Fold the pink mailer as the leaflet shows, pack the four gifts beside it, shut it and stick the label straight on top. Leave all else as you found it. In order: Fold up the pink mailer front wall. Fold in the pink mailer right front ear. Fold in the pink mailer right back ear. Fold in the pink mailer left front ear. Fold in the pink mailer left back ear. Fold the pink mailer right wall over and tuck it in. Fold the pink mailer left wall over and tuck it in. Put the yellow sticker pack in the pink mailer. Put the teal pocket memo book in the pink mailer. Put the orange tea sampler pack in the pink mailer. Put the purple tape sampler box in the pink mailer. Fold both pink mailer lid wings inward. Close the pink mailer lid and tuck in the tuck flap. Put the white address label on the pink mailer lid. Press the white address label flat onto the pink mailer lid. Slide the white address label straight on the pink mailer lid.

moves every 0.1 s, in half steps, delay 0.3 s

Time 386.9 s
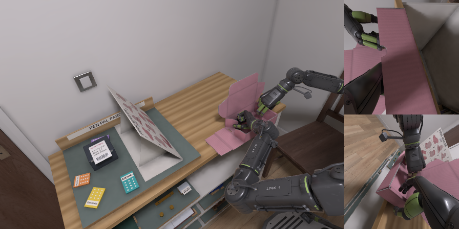C541 R596684451484596521412496452044t515517624i523576625m507576625r490540569l479539559e694655440 L558688438430558542455509411000t516459624i524446625m507447625r490457556l478459551e538672335

Rt500508499i500497500m500497499r500500498l500500499 Lt501493498i499503499m499503499
Rt500502500i500498500m500498500r500500499l500501500 Lt500501500i500499500m500499500
Rt500510498i500495499m500495499r500500498l500500499 Lt500503500i500497500m501497500
Rt500498500i501500500m500500501r499500500l500500501 Lt501504500i500495500m501495500
Rr500500501 Lt500515499i500484500m501485500r500501504l501502502
Rt500495501i500502501r500500501 Lt500523498i500483500m500482500l500502505
Lt500517499m499486500r500503504l500501504
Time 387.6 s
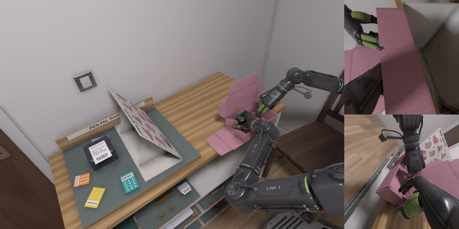C541 R596684451484596521412496452036t515522624i523573625m507574625r490540566l479539559e694655440 L559688438430558542455509411002t515462625i524444625m507445625r490457556l478459551e538672335

Lt500507500r500501505l500499504
Lt500499501r500501505l501500504
Lr500500504l501501504
hold
R500496498 Lr500500501
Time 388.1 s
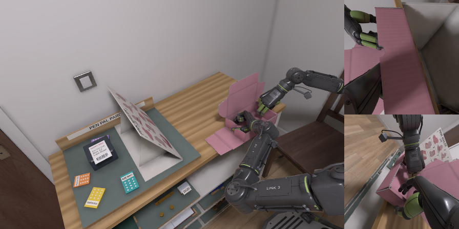C541 R596684451484596521412496452040t515519624i524574626m507574626r490540566l478539560e694655440 L558688438430559541455508411042t515483624i524426625m507426625r490460563l478460556e538672335

R500474498e499484508
R500448498
R502436498
R499438496500502500500
R482460487497510494500 L501486492
